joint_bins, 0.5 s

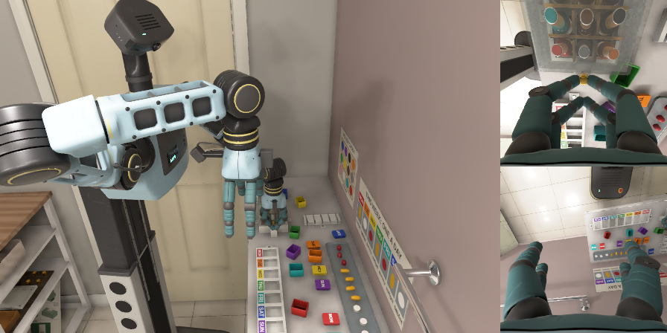R joints -2 122 23 118 -53 91 126, 364 -305 456, 0 0 -100, 0 100 0, 112, tips 19 -66 131, 19 66 131, -19 66 131, -19 -66 131. L joints 24 41 -55 111 43 -91 -116, 369 164 67, -1 1 -100, 99 17 -1, 7, tips 19 11 130, 19 -12 130, -19 -5 130, -19 5 130. Torso joints 864. Base. Camera 471 -840 831, -15 87 -46, 99 14 -5

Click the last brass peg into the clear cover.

128 128 128 128 128 128 128 255 128 128 128 128 128 128 128 128 128 128 128 128 126 125 125 120 124 135 126 0 128 128 128 128 128 128 128 128 128 128 128 128 128 128 128 128
